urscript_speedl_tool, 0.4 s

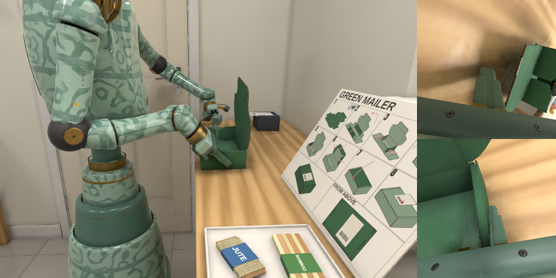R 58 316 797, 69 71 14, 6 13 -99, 9. L 37 325 1175, 20 69 -69, 3 -71 -70, 0. Base. Camera 346, 0 29 96, 100 0 0

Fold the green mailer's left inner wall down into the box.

speedl(in_tool([-0.006, -0.005, 0.006, -0.14, 0.00, -0.15]), a=5) # right
rq_move(255) # right
speedl(in_tool([0.020, 0.051, 0.055, -0.07, 0.00, -0.02]), a=5) # left
rq_move(255) # left
set_base([0.000, 0.000, 0.000])
